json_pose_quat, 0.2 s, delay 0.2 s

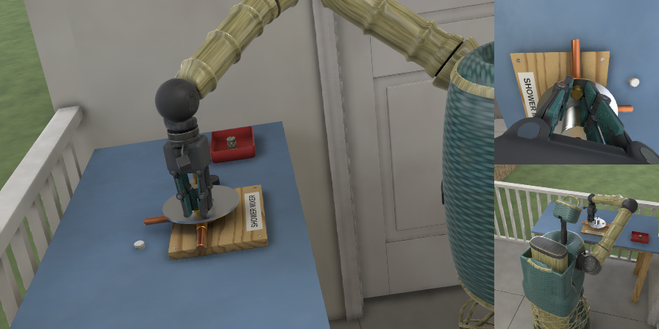R 692 111 85, 0 0 -100, 100 -1 0, 23. Base. Camera 163 1272 702, 30 -87 -39, -95 -27 -15
{"arm": {"position": [0.692, 0.111, 0.085], "rotation": [0.000, 0.710, 0.704, 0.003], "gripper": 0.023}, "base": [0.000, 0.000, 0.000]}

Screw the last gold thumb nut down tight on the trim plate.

{"arm": {"rotation": [0.000, 0.526, 0.851, 0.003]}}
